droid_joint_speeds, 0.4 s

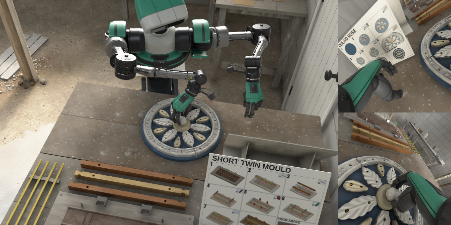R joints 117 -7 -97 81 82 -113 140, 476 89 65, 0 1 -100, 53 -85 0, 27, tips 5 26 123, 24 67 125, 7 69 125, -10 41 57, -22 41 52. L joints 96 97 -68 123 83 -69 28, 471 382 111, -1 -1 -100, -100 0 1, 49, tips 15 -14 125, 24 -79 125, 6 -79 125, -10 -40 66, -21 -40 59. Torso joints 164. Base. Camera 1579 -47 1309, -68 5 -73, 5 100 1

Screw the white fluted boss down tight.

[-0.01, -0.02, 0.00, -0.04, 0.01, -0.01, 0.00, 0.89, 0.008, 0.004, -0.002, -0.003, -0.004, 0.000, 0.001, 0.000, -0.001, 0.001, 0.004, -0.001, -0.001, 0.003, -0.003, 0.00, 0.00, 0.00, -0.01, 0.00, 0.01, -0.01, 0.48, 0.000, 0.000, 0.000, 0.000, 0.000, 0.000, 0.000, 0.000, 0.000, 0.000, 0.000, 0.000, 0.000, 0.000, 0.000, 0.000, 0.000, 0.000, 0.000]
